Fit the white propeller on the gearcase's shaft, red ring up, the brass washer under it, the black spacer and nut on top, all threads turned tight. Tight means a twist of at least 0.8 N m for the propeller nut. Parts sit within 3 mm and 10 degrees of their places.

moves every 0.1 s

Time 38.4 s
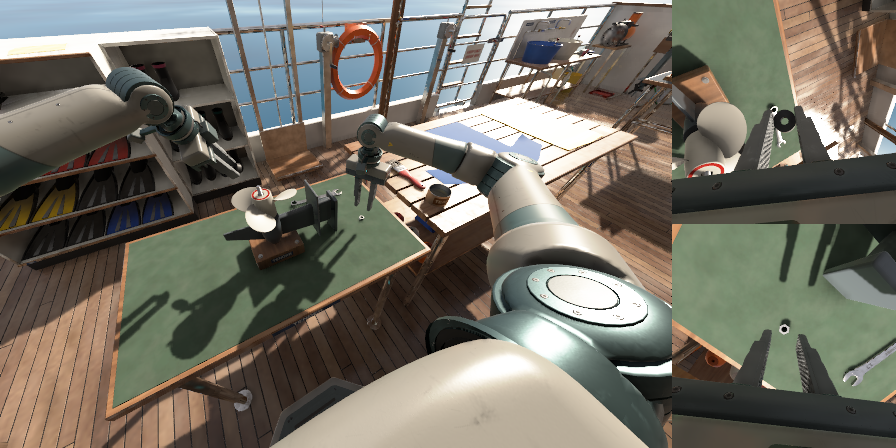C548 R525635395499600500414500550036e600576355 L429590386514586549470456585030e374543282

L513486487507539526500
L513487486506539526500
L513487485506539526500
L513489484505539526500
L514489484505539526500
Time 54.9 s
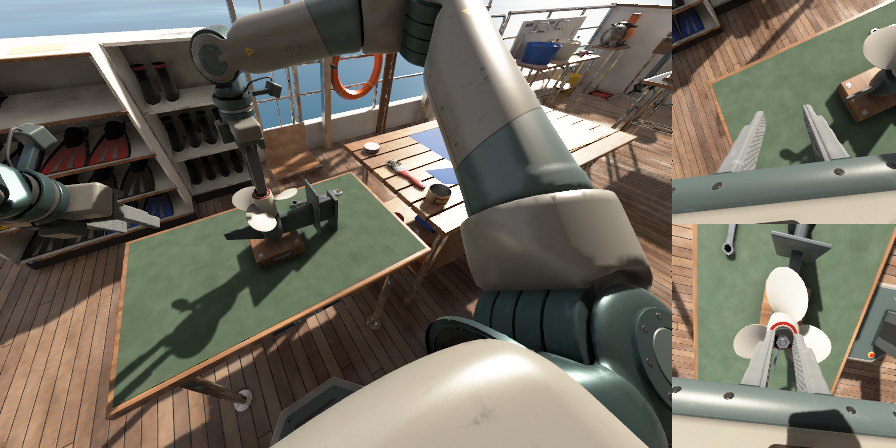C548 R453588362500600500560500420026e538508360 L395590332490585552598500519054e346531233

R501499499500436500500
R501499499500435500500
R501499499500435501500e500515506
R501499500500436501500
R501500500501436501500
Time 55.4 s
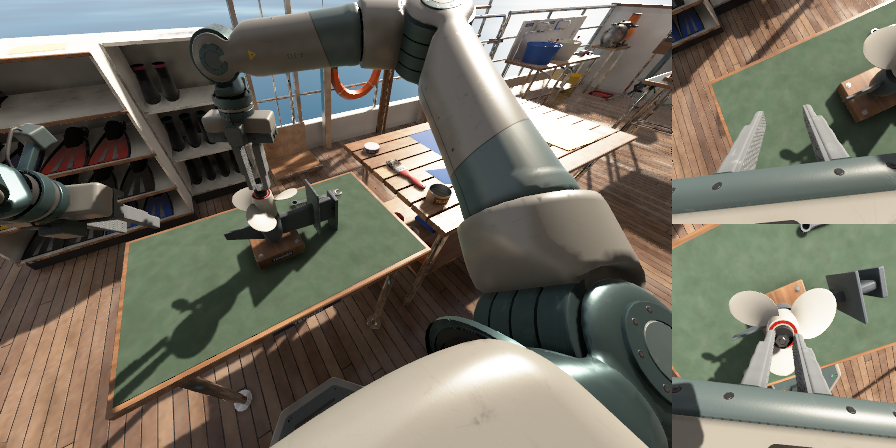C548 R453588362500600500600500507026e539515363 L395590332490585552598500519054e346531233

R500500499501436501500
R500500499500435500500
R501499499500436500500e497513504
R501499499500436500500
R501499499500436501500
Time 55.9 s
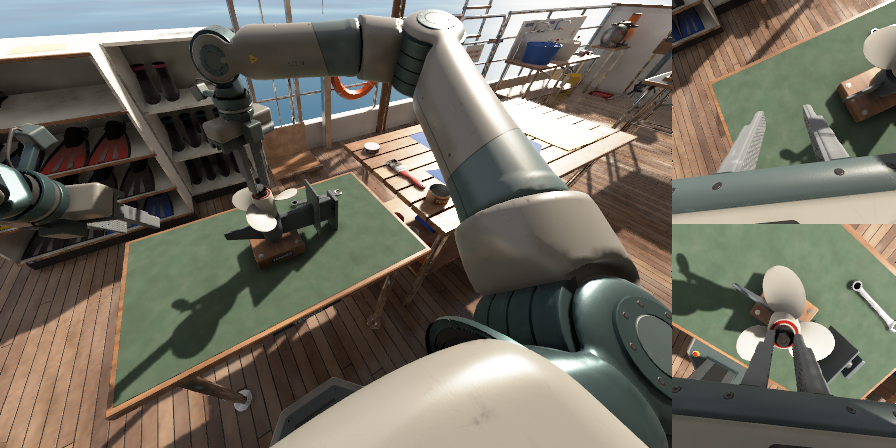C548 R453588362500600500548500588026e539521365 L395590332490585552598500519054e346531233

R501499499500435501500
R501499500500435500500e499512503
R501499500501436500500
R501499499501436500500
R501500499500436500500
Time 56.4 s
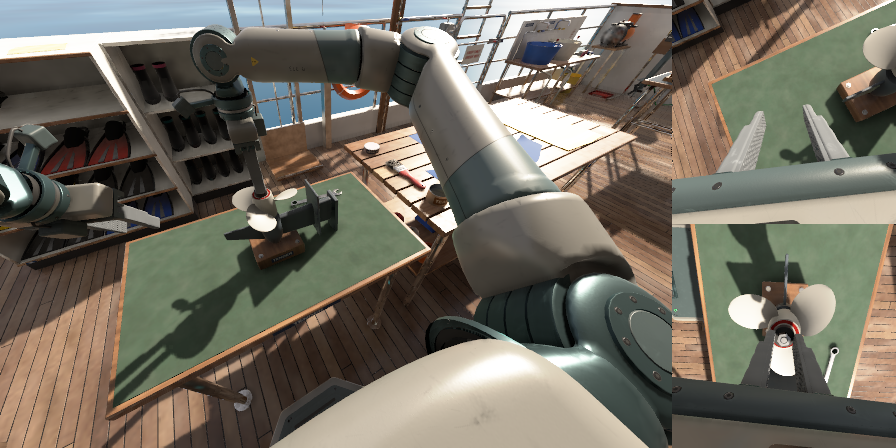C548 R453588362500600500453500588026e538526366 L395590332490585552598500519054e346531233

R501499499500436500500
R501500500500436500500e498510502
R501499499500435501500
R501499499500435500500
R501499499500436500500
